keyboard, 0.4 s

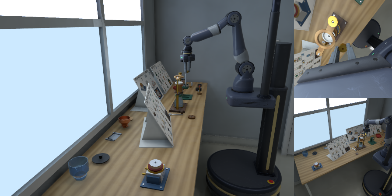R 296 334 1659, 0 100 0, 85 -1 53, 25. Base. Camera 1420, -1 31 95, 100 4 0

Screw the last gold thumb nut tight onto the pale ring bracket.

> a57 r4 s52 q21 x25
